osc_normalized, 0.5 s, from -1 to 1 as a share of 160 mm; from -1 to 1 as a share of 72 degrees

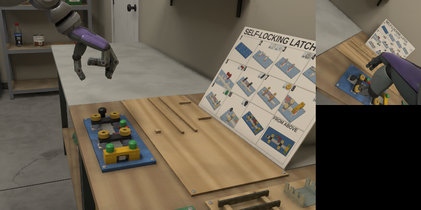R 232 573 150, 0 0 -100, 44 90 0, 54, tips 15 13 122, 24 82 123, 7 82 123, -9 31 79, -18 32 70. Base. Camera 919 89 376, -64 68 -35, 72 69 3

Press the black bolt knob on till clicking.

[0.013, 0.019, 0.224, 0.000, 0.000, 0.000, -1.00, 0.000, -0.109, 0.001, 0.000, 0.097, -0.023, -0.003, 0.105, 0.001, 0.000, 0.000, 0.000, 0.000, 0.000, 0.000, 0.000, 0.000, 0.000]
